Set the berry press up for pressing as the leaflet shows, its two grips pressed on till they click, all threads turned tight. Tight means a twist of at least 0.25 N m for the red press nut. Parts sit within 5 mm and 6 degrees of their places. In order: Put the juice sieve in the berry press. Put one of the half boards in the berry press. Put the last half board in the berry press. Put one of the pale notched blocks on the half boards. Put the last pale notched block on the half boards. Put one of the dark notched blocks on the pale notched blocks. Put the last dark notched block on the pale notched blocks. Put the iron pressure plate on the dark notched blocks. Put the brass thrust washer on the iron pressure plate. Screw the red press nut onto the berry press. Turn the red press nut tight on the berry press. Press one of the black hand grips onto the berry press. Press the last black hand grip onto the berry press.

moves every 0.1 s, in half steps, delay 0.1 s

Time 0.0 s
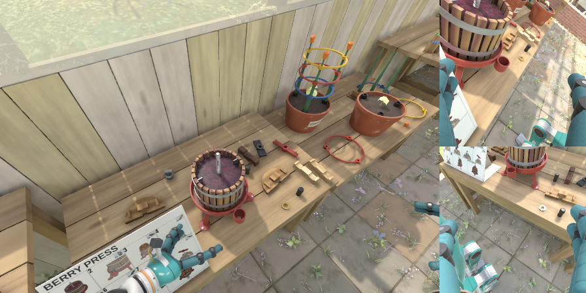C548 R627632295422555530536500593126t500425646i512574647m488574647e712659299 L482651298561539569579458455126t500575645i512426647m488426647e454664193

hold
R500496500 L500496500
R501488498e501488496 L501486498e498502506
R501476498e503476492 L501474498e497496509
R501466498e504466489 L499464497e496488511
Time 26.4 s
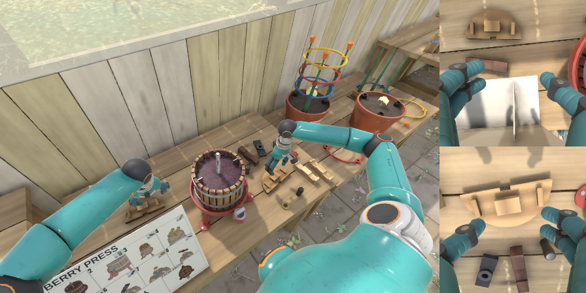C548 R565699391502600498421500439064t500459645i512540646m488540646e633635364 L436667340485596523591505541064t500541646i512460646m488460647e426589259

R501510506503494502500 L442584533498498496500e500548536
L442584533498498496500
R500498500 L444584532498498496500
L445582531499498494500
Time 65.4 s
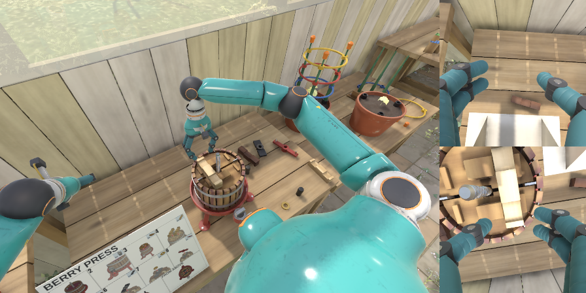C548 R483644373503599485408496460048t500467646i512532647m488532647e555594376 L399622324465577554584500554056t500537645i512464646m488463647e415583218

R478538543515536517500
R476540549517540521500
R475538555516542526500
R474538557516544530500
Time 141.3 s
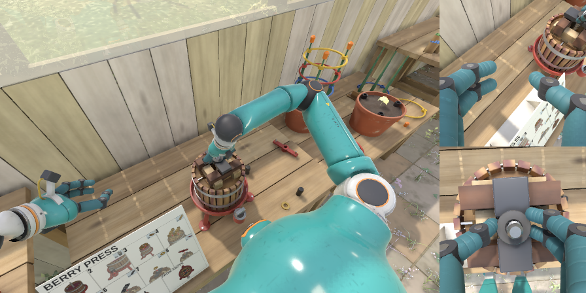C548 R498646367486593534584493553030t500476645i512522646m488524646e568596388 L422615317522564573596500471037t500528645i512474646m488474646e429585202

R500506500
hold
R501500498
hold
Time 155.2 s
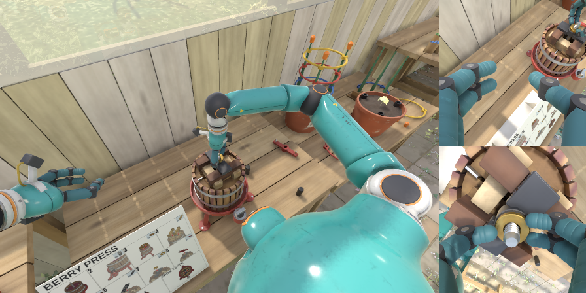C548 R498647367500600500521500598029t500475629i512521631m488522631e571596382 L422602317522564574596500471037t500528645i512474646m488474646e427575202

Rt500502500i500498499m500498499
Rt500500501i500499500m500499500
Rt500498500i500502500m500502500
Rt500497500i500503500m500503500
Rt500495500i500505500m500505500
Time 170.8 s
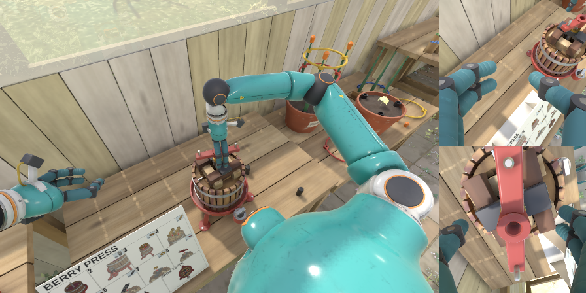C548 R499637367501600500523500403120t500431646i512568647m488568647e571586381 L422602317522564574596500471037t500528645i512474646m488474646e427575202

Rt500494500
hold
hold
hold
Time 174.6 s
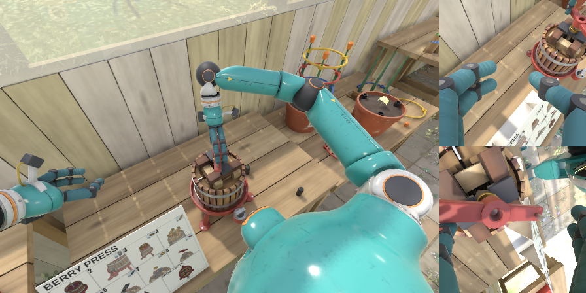C548 R502630365509591460521459411126t500424645i512574646m488574646e572590382 L422602317522564574596500471037t500528645i512474646m488474646e427575202

R569498455
R552500434t500501501
R527500421
R500500418
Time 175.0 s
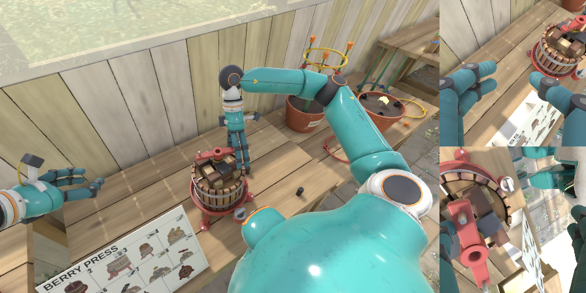C548 R515630354509592461521460411126t500422644i512574646m488574646e583589384 L422602317522564574596500470037t500528645i512474646m488474646e427575202

R470500424t500503501
R447500435t500503501
R430500457t500503501
R420502482t500502501
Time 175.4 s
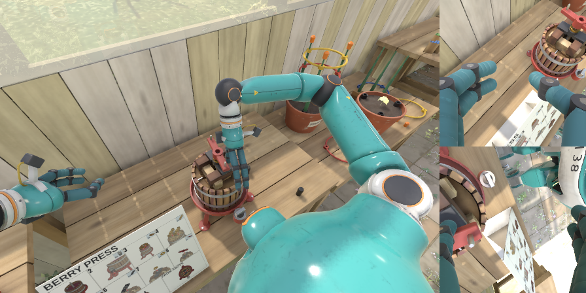C548 R508630339509591461521460411126t500425645i512574646m488574646e571588381 L422602317522564574596500471037t500528645i512474646m488474646e427575202

R419502513
R428502538
R447502561t500499500
R468502575
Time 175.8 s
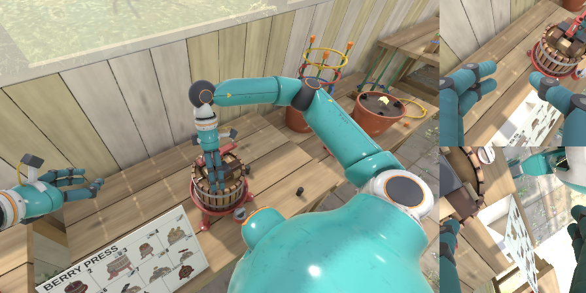C548 R492631343510591460521459411126t500427647i512574646m488574646e558589377 L422602317522564574596500471037t500528645i512474646m488474646e427575202

R497502583t500497499
R524502579
R549502567t500497498
R567500548
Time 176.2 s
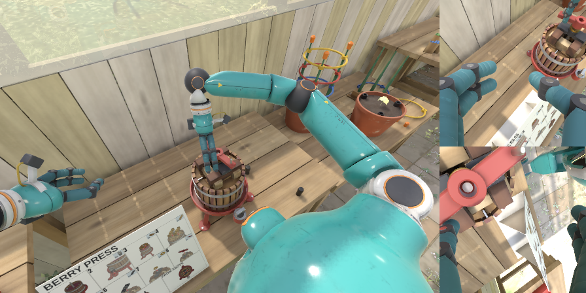C548 R493631360509591460521459411126t500426646i512574646m488574646e562590379 L422602317522564574596500471037t500528645i512474646m488474646e427575202

R579500520
R581500495t500499499
R568500474
R551500464
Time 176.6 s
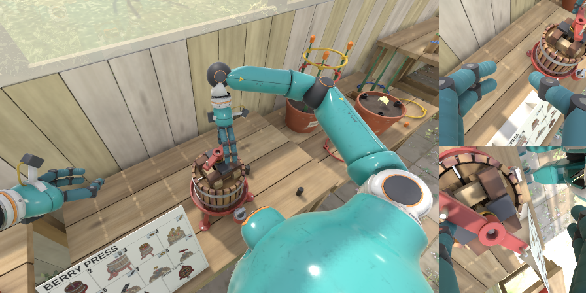C548 R509631363509591461521460411126t500423644i512574646m488574646e579590383 L422602317522564574596500471037t500528645i512474646m488474646e427575202

R528500473t500501501
hold
hold
Rt500502501
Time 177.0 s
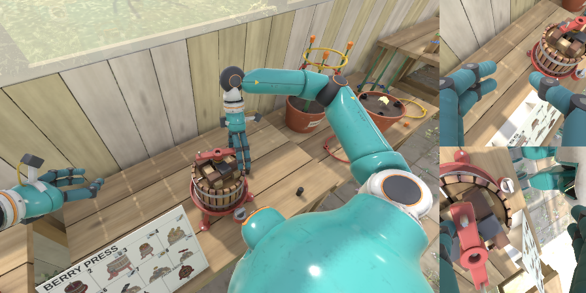C548 R514631358509591460521459411126t500423645i512574646m488574646e582590384 L422602317522564574596500471037t500528645i512474646m488474646e427575202

R502500494t500502501
R509500470t500502501
R512500440
R497500423t500503501
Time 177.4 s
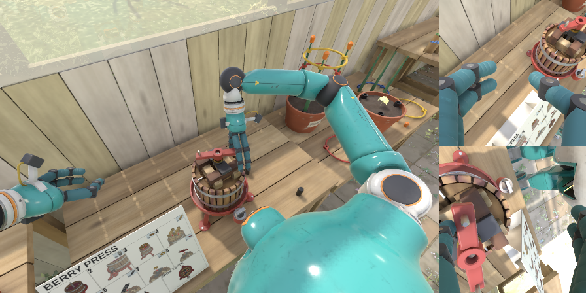C548 R515631354509591460521459411126t500423645i512574646m488574646e583589384 L422602317522564574596500470037t500528645i512474646m488474646e427575202

R475500423t500503501
R451502437t500503501
R434502455
R423500482
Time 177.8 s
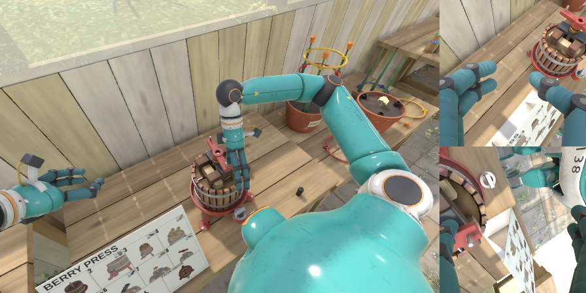C548 R508631339509591461521460411126t500426646i512574646m488574646e572589382 L422602317522564574596500471037t500528645i512474646m488474646e427575202

R420500504
R428502531
R441504554t500499499
R465502573t500498499
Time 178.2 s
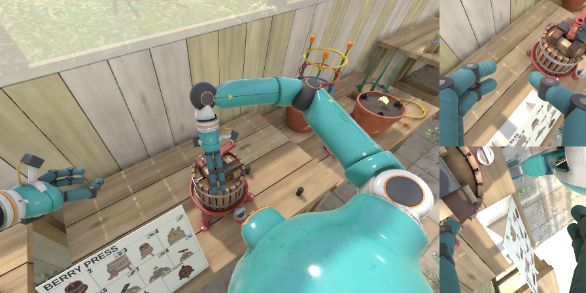C548 R492632342510591460521459411126t500428646i512574646m488574646e559589377 L422602317522564574596500471037t500528645i512474646m488474646e427575202

R487502580t500497499
R515502581
R539502570t500497499
R562500552t500497499
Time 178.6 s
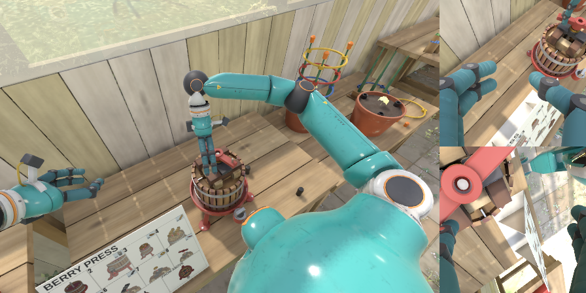C548 R492632359509591460521459411126t500426646i512574646m488574646e561590378 L422602317522564574596500471037t500528645i512474646m488474646e427575202

R574500531
R580502503
R578500478
R563500453
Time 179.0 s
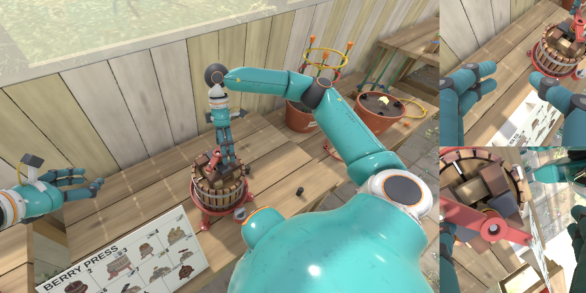C548 R507632363509591460521459411126t500423645i512574646m488574646e578590383 L422602317522564574596500471037t500528645i512474646m488474646e427575202

R547500435t500501500
R521500423t500502501
R495500419t500503501
R467500424
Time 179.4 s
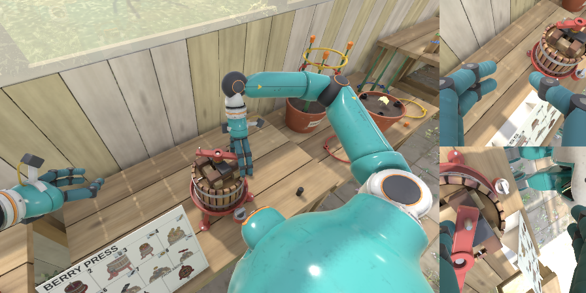C548 R515632349509592461521460411126t500422644i512574646m488574646e582589384 L422602317522564574596500471037t500528645i512474646m488474646e427575202

R447500440t500503501
R429500462
R421502485t500502501
R422502512
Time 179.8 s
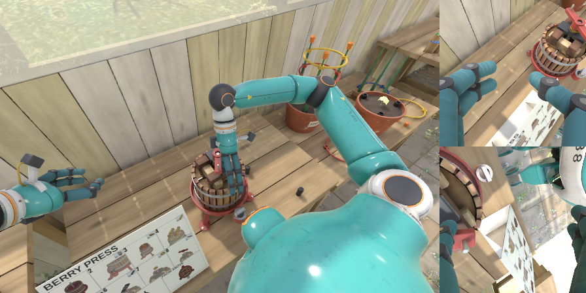C548 R503632338509591461521459411126t500425645i512574646m488574646e567589380 L422602317522564574596500471037t500528645i512474646m488474646e427575202

R431502538
R448502562t500499500
R468502575
R495502579
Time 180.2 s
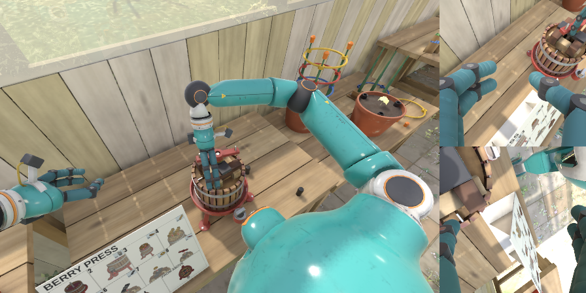C548 R490633347509591460521459411126t500427647i512574646m488574646e558590377 L422602317522564574596500471037t500528645i512474646m488474646e427575202

R520502577t500498499
R548502569t500497499
R564502551
R569500527t500498499
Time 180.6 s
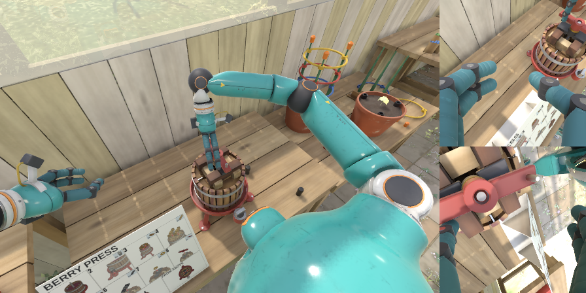C548 R496633362509591460521459411126t500425646i512574646m488574646e566590380 L422602317522564574596500471037t500528645i512474646m488474646e427575202

R564500505
R556500489
R544500481
R535498478t500503501
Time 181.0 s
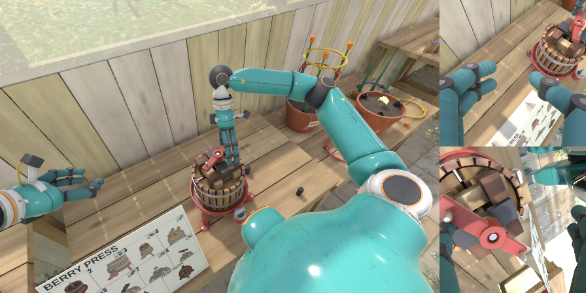C548 R508633363509591461521460411126t500421644i512574646m488574646e578590383 L422602317522564574596500471037t500528645i512474646m488474646e427575202

R527500477e525492502
R522500479t500509503
R518500481t500512505
R513500485t500516507
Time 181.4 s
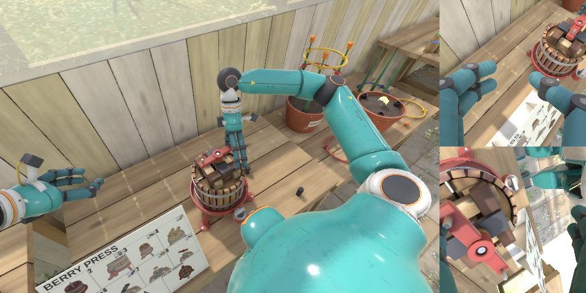C548 R513633360508592461523460411126t500414640i512574646m488574646e582589384 L422602317523564574596500471037t500528645i512474646m488474646e427575202

Rt500519509
Rt500522510
Rt500525511
Rt500527511
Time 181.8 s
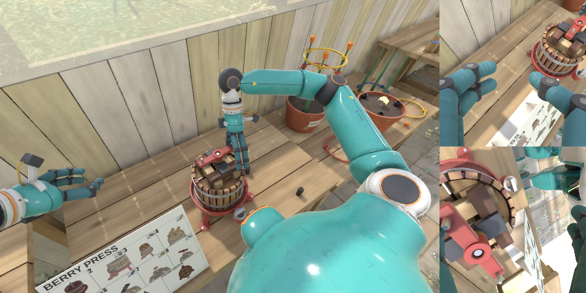C548 R513633359508592461523460411126t500414640i512574646m488574646e582589384 L422602318523564574596500471037t500528645i512474646m488474646e427575202

Rt500528511
Rt500529510
R509498487t500525509i500497500m500498500
R504482491t500512505i500489500m500489500
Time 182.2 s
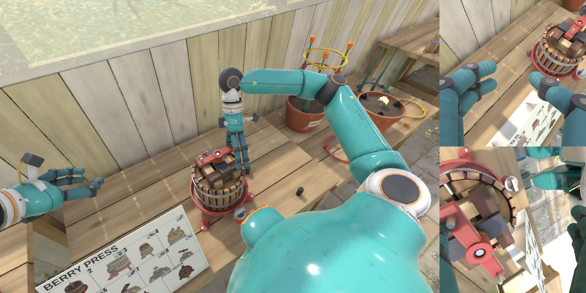C548 R513633360508592462523461411126t500418642i512574646m488574646e582589384 L422603318523564574596500471037t500528645i512474646m488474646e427575202

R498458496t500508504i500487500m500488500
R491434503t500507503i500488500m500489500
R483424515i500488500m500489500
R481432521i500488500m500488500e471460485
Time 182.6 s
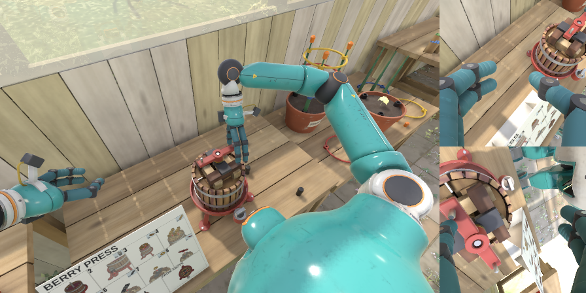C548 R512623360509592461521460411117t500425646i512559647m488561647e579584382 L422602317522564574596501470037t500528645i512474646m488474646e427575202

R483446518i500488500m500488500e480456484
R493472514496492509500i500488500m500489500e497476493
R499502516494482523500i500488500m500488500
R506524523491472538500i500488500m500488500
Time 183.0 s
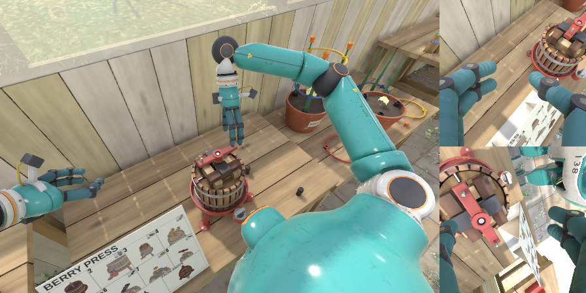C548 R509614364507591459526459413103t500425645i512545647m488547647e578579381 L422602317522564574596500471037t500528645i512474646m488474646e426576202

R509530530491466549500i500488500m500488500
R511532537496462555500i500489500m500488500
R514530536502462557500t500508502i500497500m500497500
R516526537507464558500t500506500i500499500m500499500
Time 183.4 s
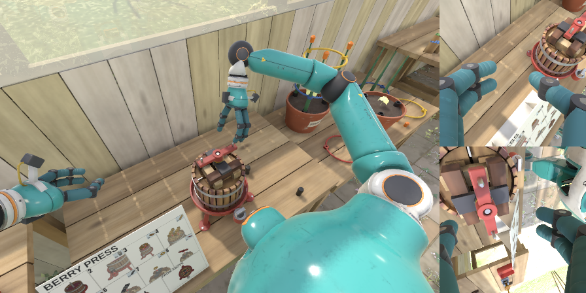C548 R511620371485587454561471426089t500425645i512532647m488533647e592590384 L422602317522564574596500471037t500528645i512474646m488474646e427575202

R519526540514466558500t500513500i500497500m500496500
R524524540520466557500t500517499
R527522542526466554500t500520499i500497500m500496500
R528518541533468551500t500519499
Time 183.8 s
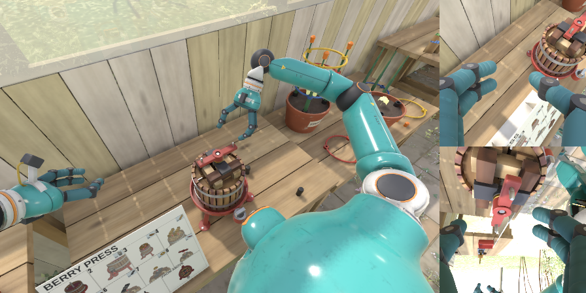C548 R514626379462581456583509445069t500443646i512529647m488529647e608599383 L422602317522564574596500470037t500528645i512474646m488474646e427575202

R531516540537468549500t500516500
R534514540543470544500t500513500
R536512539547470541500t500512500
R536508536552470538500t500504499i500497499m500497499
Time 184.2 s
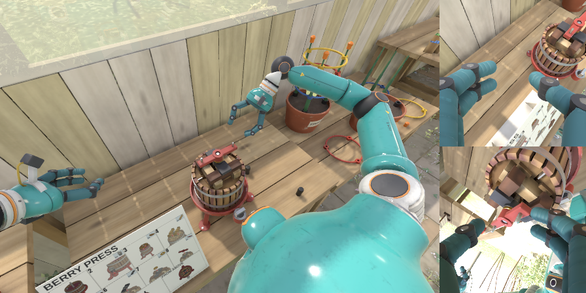C548 R521629388443576467582550474049t500462646i512529647m488529647e623604379 L422602317523564574596500470037t500528645i512474646m488474646e427575202

R537508535555472533500t500513497i500489497m500489497
R537504530557472527500t500505500i500501500m500501500
R537502527559470523500t500509499i500496499m500496499
R535500524560470519500t500499501i500506501m500506501
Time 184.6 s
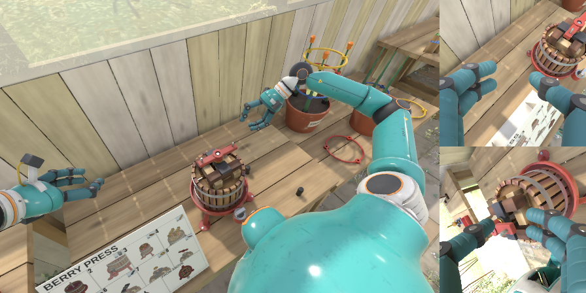C548 R528630395432571483569570516035t500472644i512524645m488524646e635605373 L422602317522564574596500470037t500528645i512474646m488474646e427575202

R534500521560472514500t500498501i500504501m500504501
R534498518561470510500
R532496514563470507500
R527496511563470504500
